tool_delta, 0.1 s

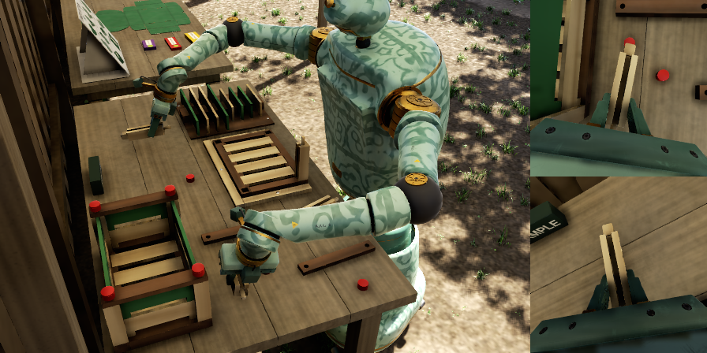R -356 809 1370, -40 92 -5, -11 1 99, 29. L -56 807 744, -24 92 30, 96 18 22, 29. Base. Camera 869, 0 59 81, 100 0 0

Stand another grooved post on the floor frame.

R500482488495489513471 L534511487494492515490 B500500500
